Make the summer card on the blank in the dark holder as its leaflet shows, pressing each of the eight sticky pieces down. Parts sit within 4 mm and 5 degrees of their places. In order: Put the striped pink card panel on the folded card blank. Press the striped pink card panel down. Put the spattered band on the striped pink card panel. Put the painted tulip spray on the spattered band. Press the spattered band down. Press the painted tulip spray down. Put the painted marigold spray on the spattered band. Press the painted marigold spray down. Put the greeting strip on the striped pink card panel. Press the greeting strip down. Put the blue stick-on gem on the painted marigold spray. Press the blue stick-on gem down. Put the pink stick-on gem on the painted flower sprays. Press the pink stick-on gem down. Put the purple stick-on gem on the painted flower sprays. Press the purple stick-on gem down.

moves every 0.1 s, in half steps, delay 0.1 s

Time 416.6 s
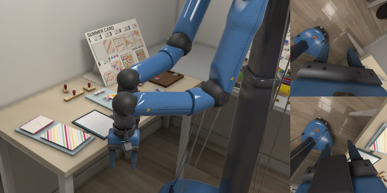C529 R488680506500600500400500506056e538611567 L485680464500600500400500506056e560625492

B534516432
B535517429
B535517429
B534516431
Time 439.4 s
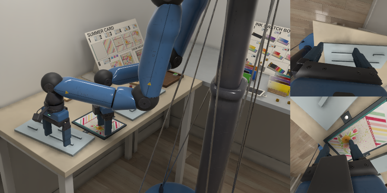C529 R469699539501600500454500589066e535631582 L429688505500600500420500560094e509636501

R500512497
R500510500
R500512500
hold
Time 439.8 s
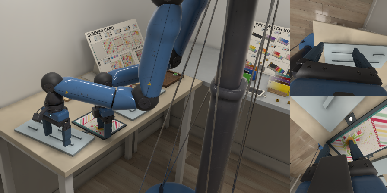C529 R469701538500600500454500589066e535630581 L430688505500600500420500560094e509636501

hold
hold
R501500501
R501484504
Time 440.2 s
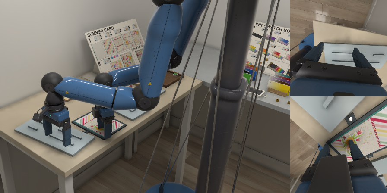C529 R469701538500600501454499589066e535631581 L430688505500600500420500560094e509636501

R500462520497502500500
R502450541497506500500
R505462569500508500500
R506478592500510500500
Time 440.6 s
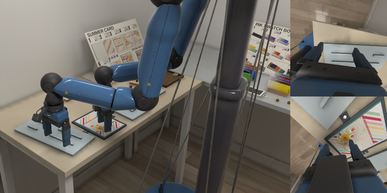C529 R469693544500600499456500590066e539633586 L429688505501600500420500560094e509636501

R506492603501512499500
R506498606501514499500
R506500606500514500500
R506502606500512500500
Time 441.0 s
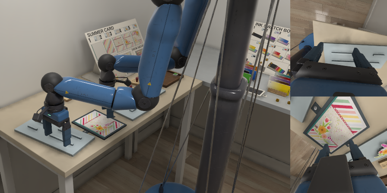C529 R471691570500600499466501594066e547635594 L429688505500600500420500560094e509636501

R506500606503512500500
R506500606503512500500
R504500607503514500500
R506500606503514500500
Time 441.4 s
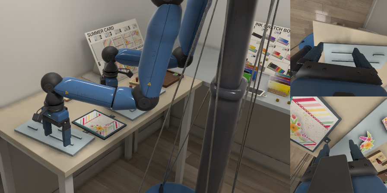C529 R472691590500600499474501597066e551636599 L429688505500600500420500560094e509636501

R506504598500512500500
R504508582500510500500
R502512555503506500500
R502514533503504500500
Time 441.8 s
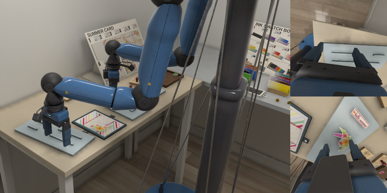C529 R473692610500600499483501598066e552636601 L429688505500600500420500560094e509636501

R500510514
hold
hold
hold
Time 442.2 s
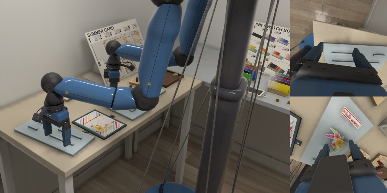C529 R473694613500600500484500599066e552636601 L429688505500600500420500560094e509636501

R501508501
R503516500501500501500
R503520500
R500518500
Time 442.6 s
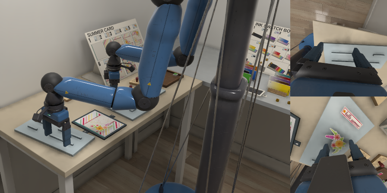C529 R473696613500600500484500599066e552636601 L429688505500600500420501560094e509636501

R500510500
hold
hold
hold
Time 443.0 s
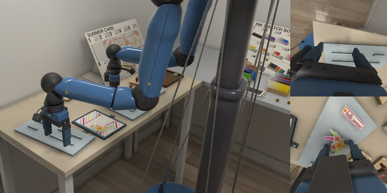C529 R473699613500600500484500599066e552636601 L429688505500600500420500560094e509636501

R500500500500500500497
hold
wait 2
R500498500500500500497
hold
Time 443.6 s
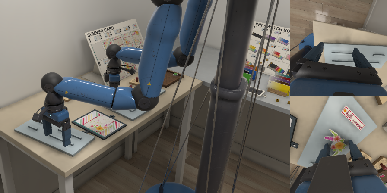C529 R473698613500600500484500599060e552636601 L429688505500600500420501560094e509636501

R500500500500500500497
hold
R500500500500500500497
hold
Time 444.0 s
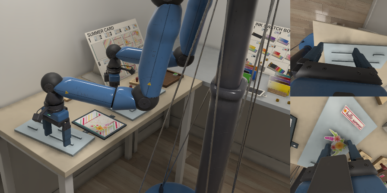C529 R473699613500600500484500599055e552636601 L429688505500600500420500560094e509636501

R501498501500500500497
hold
R500500500
hold
hold
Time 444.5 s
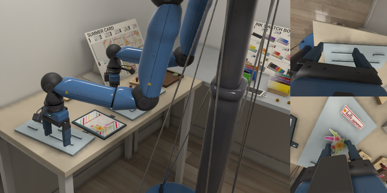C529 R473698613500600500484500599054e552636601 L429688505500600500420500560094e509636501

hold
R500488500
R500478497
R496470482
R490468462
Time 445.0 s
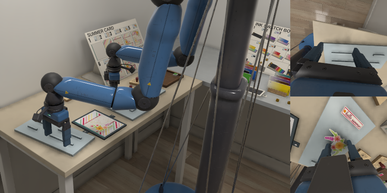C529 R473695612500600500484500599054e552636601 L429688505500600500420501560094e509636501

R482476438
R478490417
R473498404500498500500
R470500401
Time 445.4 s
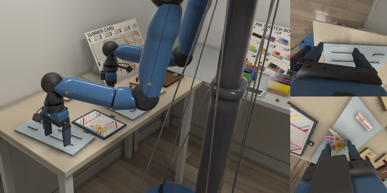C529 R469691597500600501484499599054e548636598 L429688505500600500420501560094e509636501

R472502403
R473506407497498500500
R478520420
R481534437
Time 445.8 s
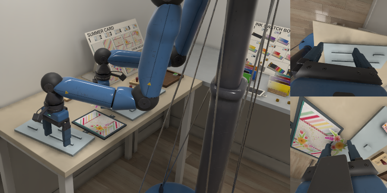C529 R462693576500600501482499598054e539634593 L429688505500600500420501560094e509636501

R488532458
R493522476
R497512489
hold
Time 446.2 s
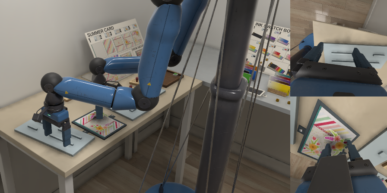C529 R460699567500600500482500598054e536632591 L429688505500600500420501560094e509636501

hold
R503504500500498500500
R503508500
R503510500
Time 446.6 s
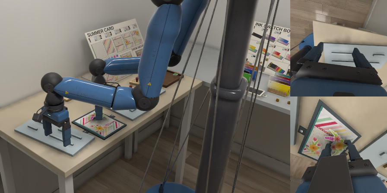C529 R460700567500600500481500598054e536632591 L429688505500600500420500560094e509636501

R500508500
R500504500
hold
hold
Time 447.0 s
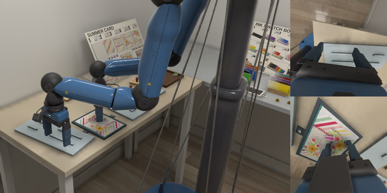C529 R460701567500600500481500598054e536632591 L429688505500600500420500560094e509636501

R500500500500500500520
hold
hold
hold
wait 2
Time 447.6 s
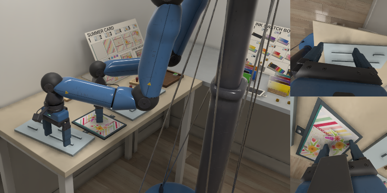C529 R460701567500600500481500598074e536632591 L429688505500600500420500560094e509636501

hold
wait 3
R500490503
R499482507
R493486524
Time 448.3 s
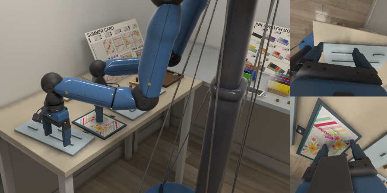C529 R460699568500600500481500598074e536632591 L429688505500600500420501560094e509636501

R489496540
R489502537
R490506524
R496510510
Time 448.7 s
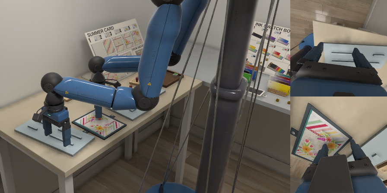C529 R458699575500600500481500598074e535632593 L429688505500600500420501560094e509636501

R500512503
R500512500
R500510500
R500512500
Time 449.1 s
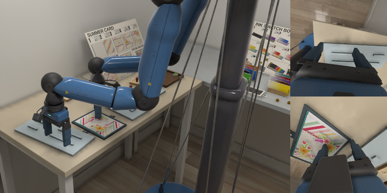C529 R458701575500600499481501598074e535632593 L430688505500600500420500560094e509636501

hold
hold
R501500501
R501486504503502500500
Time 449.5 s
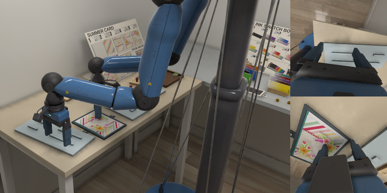C529 R458701575500600499481501598074e535632593 L430688505500600500420500560094e509636501

R497464517503510500500
R496450535501520501500
R495460562501532501500
R494476584500542500500
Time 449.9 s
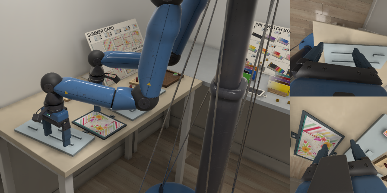C529 R457692584500600500496500600074e536633595 L429688505500600500420500560094e509636501

R491490595500548500500
R490498599501550499500
R489500601501550499500
R489500598500548500500
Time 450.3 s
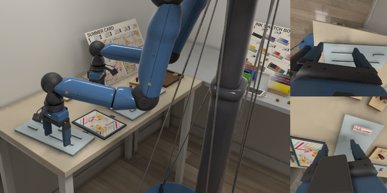C529 R455691605500600500534500594074e534632601 L429688505500600500420500560094e509636501

R491504589501544501500
R494508575501538501500
R495510551500528500500
R498514528501518499500
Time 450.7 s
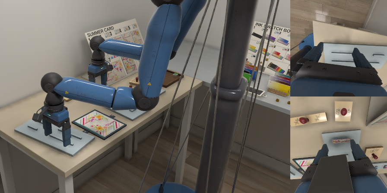C529 R453693622500600499559501581074e531631606 L429688505500600500420500560094e509636501

R500510511
R499502501501502501500
hold
hold
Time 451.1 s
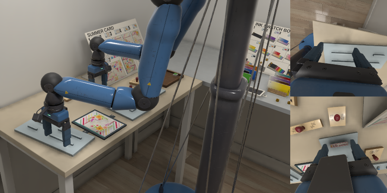C529 R453694623500600500562500578074e531631606 L429688505500600500420501560094e509636501

R501508501
R501516501
R500518500
R499518499
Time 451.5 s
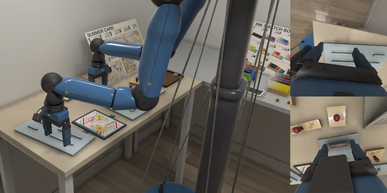C529 R453698623500600500562500578074e531631606 L429688505500600500420501560094e509636501

hold
R500502500
hold
hold
R500500500500500500497
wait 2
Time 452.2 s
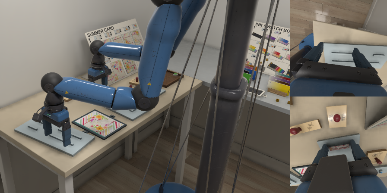C529 R453698623500600500562500578074e531631606 L429688505500600500420500560094e509636501

hold
R501498499500500500497
hold
R501500501500500500497
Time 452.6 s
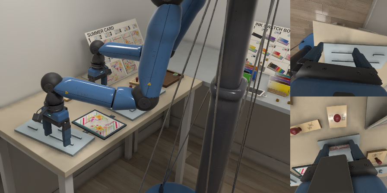C529 R453698623500600500562500578068e531631606 L429688505500600500420501560094e509636501

hold
R500500500500500500497
hold
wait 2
R500488500
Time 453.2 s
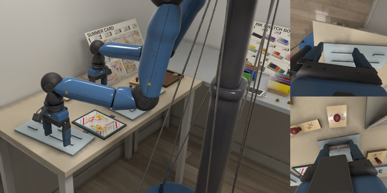C529 R453698623500600500562500578065e531631606 L429688505500600500420501560094e509636501

R500476497
R498470482
R494470460
R489478434
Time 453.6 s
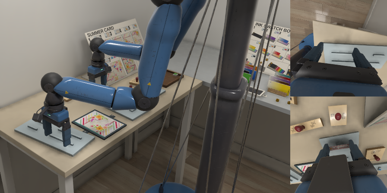C529 R452693620500600500562500578065e531631605 L429688505500600500420501560094e509636501

R485490413499498499500
R483496403
R483498400500498500500
R483500397
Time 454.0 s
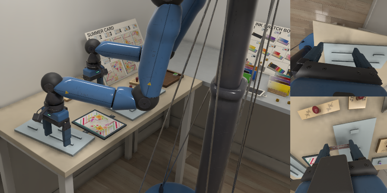C529 R449691598500600500561500579065e528630599 L429688505500600500420501560094e509636501

R483500397
R483502400
R485508404499498501500
R486522417
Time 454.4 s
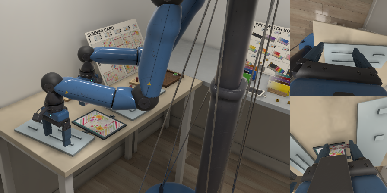C529 R445692578500600501561499579065e523627591 L429688505500600500420501560094e509636501

R489534434499498499500
R492532456
R495522476
R498510490
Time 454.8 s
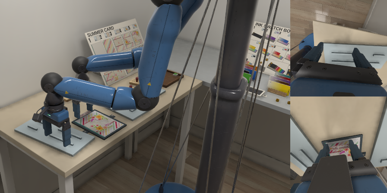C529 R443698565501600500560499580065e518624586 L429688505500600500420501560094e509636501

R500502497
hold
hold
R500504500500500503500
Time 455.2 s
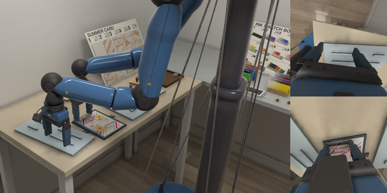C529 R443699564501600500560500580065e518624586 L429688505500600500420500560094e509636501

R499508501
R500510500
R500508500
hold
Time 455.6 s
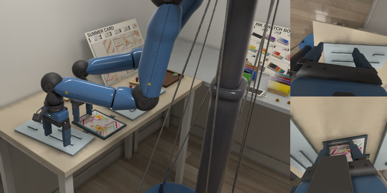C529 R443701564499600500560500580065e518624586 L429688505500600500420501560094e509636501

hold
hold
R501500501500500500509
hold
R500500500
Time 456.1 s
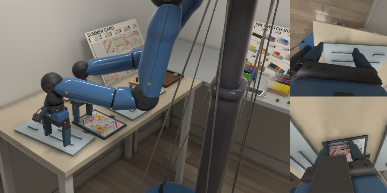C529 R443701565499600500560500580069e518624586 L429688505500600500420500560094e509636501

hold
hold
hold
R503490503
R507482510
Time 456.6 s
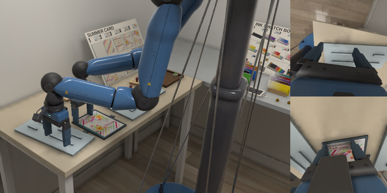C529 R443701565499600500560500580074e519624587 L429688505500600500420501560094e509636501

R522486527
R532496539
R529504536
R519506524
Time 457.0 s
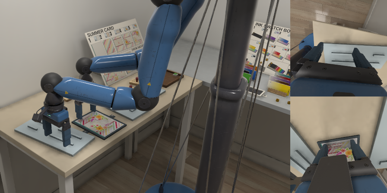C529 R448699571499600500560501580074e526628590 L429688505501600500420500560094e509636501

R509510511
R503514503
R500512500
R500510500
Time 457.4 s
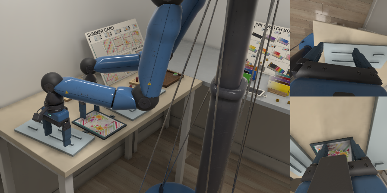C529 R450701573499600500560501580074e527629591 L429688505500600500420500560094e509636501

hold
R501510501
hold
hold
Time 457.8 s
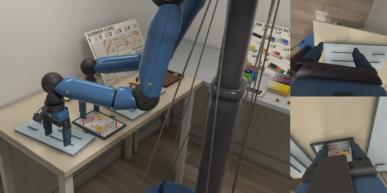C529 R449701573499600499560502580074e527629591 L430688505500600500420500560094e509636501

R501492501
R501476501
R500478500
hold
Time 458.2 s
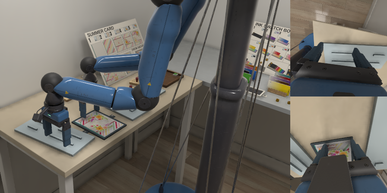C529 R449698573499600500560501580074e527629591 L429688505501600500420501560094e509636501

hold
hold
R500486500500500500460
R501474501500498500460
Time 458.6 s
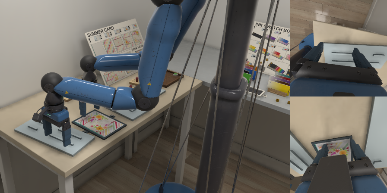C529 R450697573499600500560500580074e528629591 L429688505500600500420500560094e509636501

R513460510500494500460
R529450522500488500460
R549460536500480500468
R566476550500472500500
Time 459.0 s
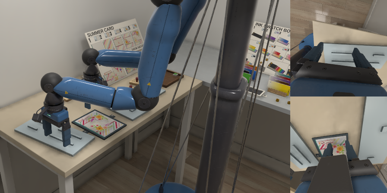C529 R454688576499600500554501584034e535632594 L429688505501600500420501560094e509636501

R577490558501470499500
R581498560501468499500
R581500563500466500500
R581500563501468499500
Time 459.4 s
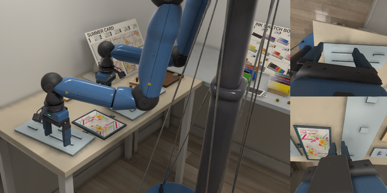C529 R471686589499600500533501594018e553636599 L429688505501600500420500560094e509636501

R583502561501468499500
R581502563501468499500
R581500563501468499500
R581500563500468500500
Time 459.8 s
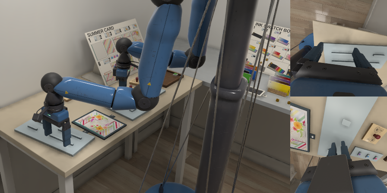C529 R489686603499600500509501600018e571636599 L429688505500600500420500560094e509636501

R581502563500468500500
R581502563501468499500
R581502563501466499500
R579504560503468500500
